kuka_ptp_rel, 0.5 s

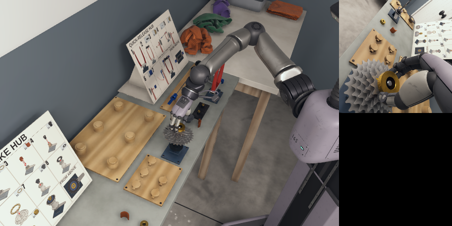R joints 156 70 15 118 -76 -36 -4, 461 -229 965, 0 -1 -100, 82 57 -1, 35, tips 13 16 104, 20 63 105, 5 63 105, -8 35 48. Torso joints 768. Base. Camera 821 613 1816, -26 -71 -66, -96 27 10

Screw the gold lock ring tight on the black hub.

PTP_REL {A1 -8.74, A2 -9.32, A3 10.10, A4 8.48, A5 -32.81, A6 -22.61, A7 78.19}
GRIP(19.7)
SET_thumb({thumb_x -0.1, thumb_y 1.4, thumb_z -1.0})
SET_middle({middle_x -0.1, middle_y 0.8, middle_z 1.0})
SET_ring({ring_x 0.0, ring_y 0.3, ring_z -1.2})
